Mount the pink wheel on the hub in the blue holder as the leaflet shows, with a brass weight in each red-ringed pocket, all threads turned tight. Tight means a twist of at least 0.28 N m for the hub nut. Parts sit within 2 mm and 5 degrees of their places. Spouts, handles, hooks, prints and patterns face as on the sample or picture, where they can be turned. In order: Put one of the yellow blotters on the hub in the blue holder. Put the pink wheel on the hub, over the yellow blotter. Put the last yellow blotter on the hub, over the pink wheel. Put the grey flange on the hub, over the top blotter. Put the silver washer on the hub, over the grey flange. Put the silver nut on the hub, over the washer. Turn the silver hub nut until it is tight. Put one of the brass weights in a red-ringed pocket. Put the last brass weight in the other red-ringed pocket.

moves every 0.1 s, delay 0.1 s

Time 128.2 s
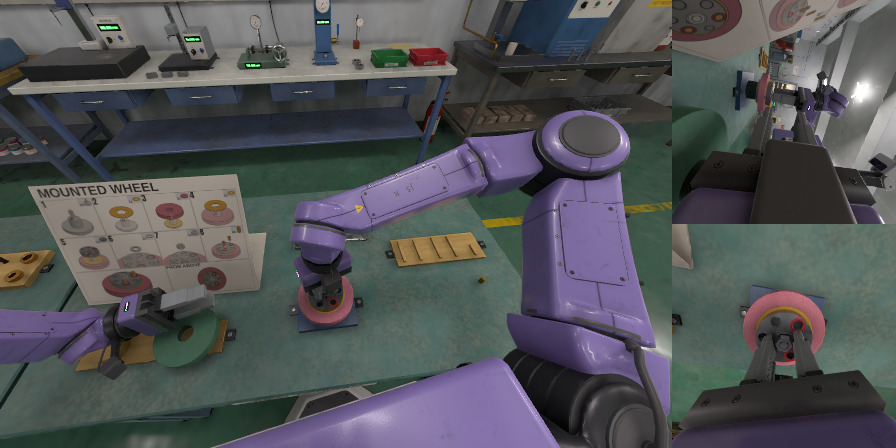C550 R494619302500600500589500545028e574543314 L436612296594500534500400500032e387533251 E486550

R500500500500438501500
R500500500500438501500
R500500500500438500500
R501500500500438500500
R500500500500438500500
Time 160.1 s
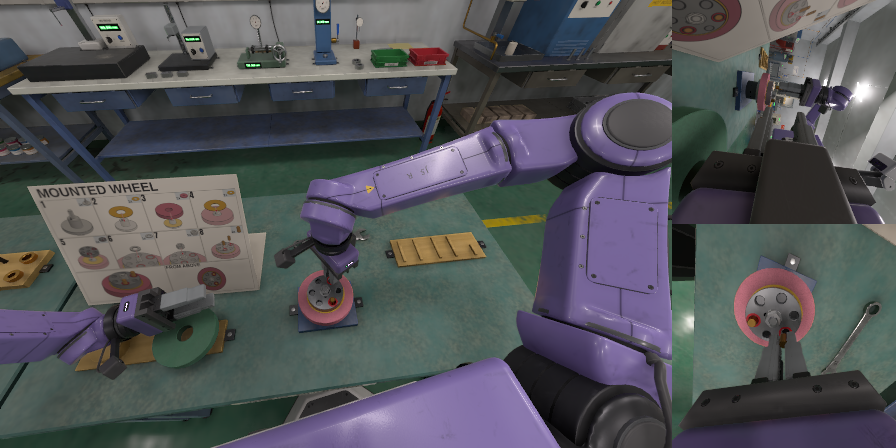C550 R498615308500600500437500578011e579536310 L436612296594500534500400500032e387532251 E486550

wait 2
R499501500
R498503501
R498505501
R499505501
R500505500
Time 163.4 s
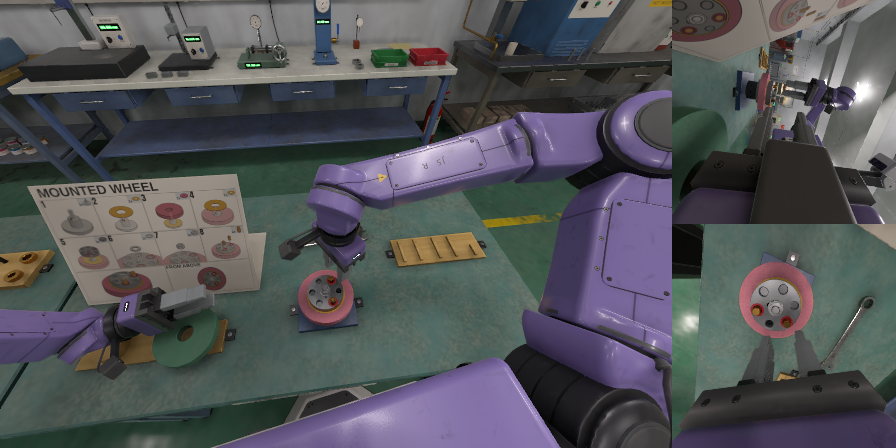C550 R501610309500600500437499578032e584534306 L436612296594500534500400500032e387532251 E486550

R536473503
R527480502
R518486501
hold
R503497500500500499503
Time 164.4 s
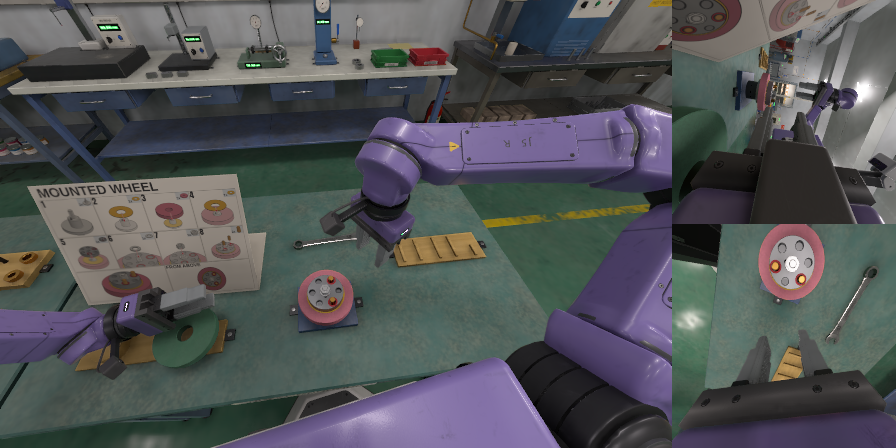C550 R518595310500600501437499578041e600535296 L436612296594500534500400500032e387532251 E486550

hold
hold
hold
hold
hold
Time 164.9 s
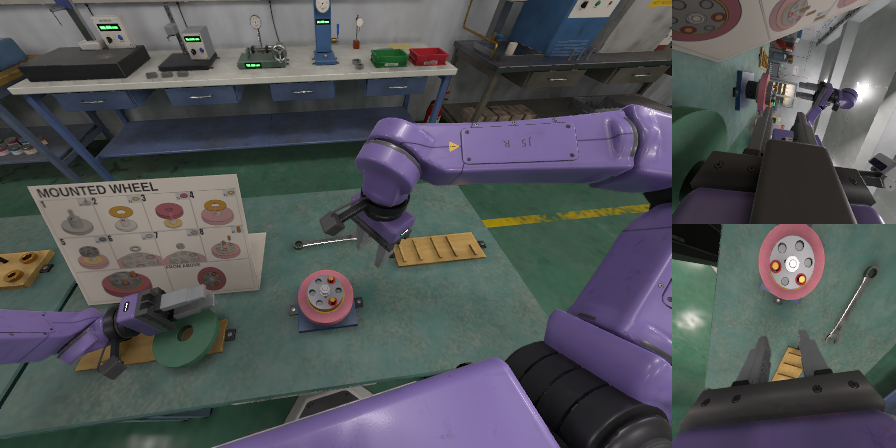C550 R518595310500600501437500578041e600535296 L436612296594500534500400500032e387532251 E486550

done
